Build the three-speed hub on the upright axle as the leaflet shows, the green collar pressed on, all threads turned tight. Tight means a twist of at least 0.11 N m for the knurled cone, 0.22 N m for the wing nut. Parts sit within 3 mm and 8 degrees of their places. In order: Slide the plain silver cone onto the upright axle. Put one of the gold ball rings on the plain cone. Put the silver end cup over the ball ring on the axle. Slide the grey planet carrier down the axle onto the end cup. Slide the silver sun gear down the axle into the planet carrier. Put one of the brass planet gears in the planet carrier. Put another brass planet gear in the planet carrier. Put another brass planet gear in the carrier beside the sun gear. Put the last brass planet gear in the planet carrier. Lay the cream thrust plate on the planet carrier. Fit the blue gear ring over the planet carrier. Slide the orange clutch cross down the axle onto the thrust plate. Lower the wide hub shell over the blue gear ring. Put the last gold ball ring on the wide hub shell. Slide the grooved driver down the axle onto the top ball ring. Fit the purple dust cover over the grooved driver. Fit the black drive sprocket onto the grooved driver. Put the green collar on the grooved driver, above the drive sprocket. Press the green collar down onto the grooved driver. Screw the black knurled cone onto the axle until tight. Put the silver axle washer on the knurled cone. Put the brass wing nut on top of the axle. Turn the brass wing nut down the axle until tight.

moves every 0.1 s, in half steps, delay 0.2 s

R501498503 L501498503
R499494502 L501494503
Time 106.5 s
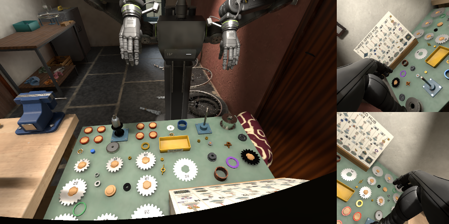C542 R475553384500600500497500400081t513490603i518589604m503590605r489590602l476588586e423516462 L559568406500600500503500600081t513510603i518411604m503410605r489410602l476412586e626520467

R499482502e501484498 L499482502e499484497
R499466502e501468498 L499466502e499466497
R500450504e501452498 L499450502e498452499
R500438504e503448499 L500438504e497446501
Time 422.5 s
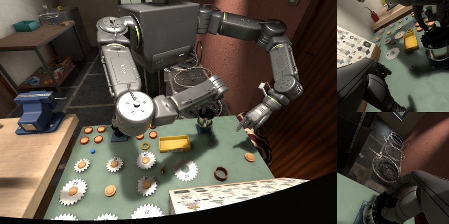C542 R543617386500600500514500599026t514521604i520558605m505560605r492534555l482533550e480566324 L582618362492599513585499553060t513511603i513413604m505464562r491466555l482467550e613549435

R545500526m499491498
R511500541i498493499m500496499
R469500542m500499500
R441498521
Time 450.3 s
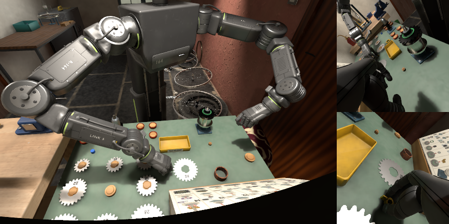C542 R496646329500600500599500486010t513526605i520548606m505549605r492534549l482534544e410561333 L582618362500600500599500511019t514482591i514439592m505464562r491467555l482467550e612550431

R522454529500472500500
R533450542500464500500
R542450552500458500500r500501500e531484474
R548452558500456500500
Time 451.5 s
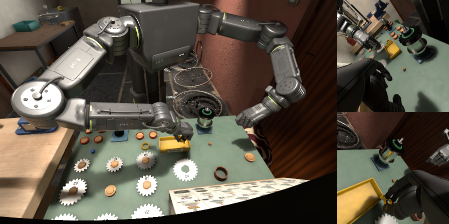C542 R516625352500600500587500549010t513526605i520548606m505549605r492535547l482535543e427558323 L582618362500600500599500511019t514482591i514439592m505464562r491467555l482467550e612549431

R552460562500454500500
R549460563500454500500e595490483
R549460563500456500500
R550462561500456500500
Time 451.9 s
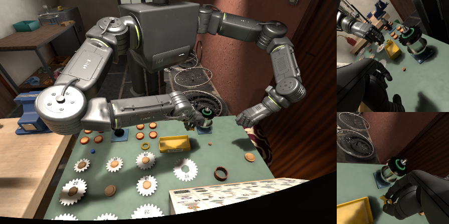C542 R527618364500600500568500573010t513526605i520548606m505549605r492535547l482535543e446558318 L582618362500600500599500511019t514482591i514439592m505464562r491467555l482467550e612549431

R552460562501456498500
R552462562501456498500
R551464564501456498500
R549468563500456500500
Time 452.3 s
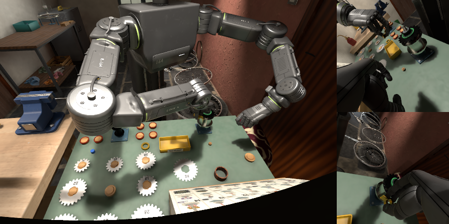C542 R535612373500600500549500587010t513526605i520548606m505549605r492535547l482535543e459557317 L582618362500600500599500511019t514482591i514439592m505464562r491467555l482467550e612549431

R547476559500460500500
R540486551500466500500t501512496i498493497r500501499
R528502539501472498500
R515508525501480498500
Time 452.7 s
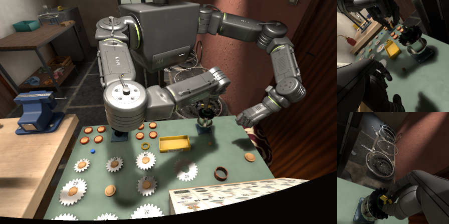C542 R545607384500600500523500597010t513526604i520548606m505549605r492536547l482535543e480557321 L583618362500600500599500511019t514482591i514439592m505464562r491467555l482467550e612549431

R506508513
hold
hold
hold
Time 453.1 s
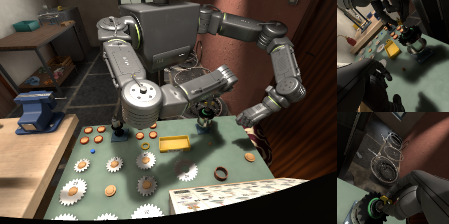C542 R547608387500600500515500599010t513526604i520547605m505549605r492536547l482535543e485558323 L583618362500600500599500511019t514482591i514439592m505464562r491467555l482467550e612549431

hold
hold
R497498498
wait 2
R496500500
Re503492499
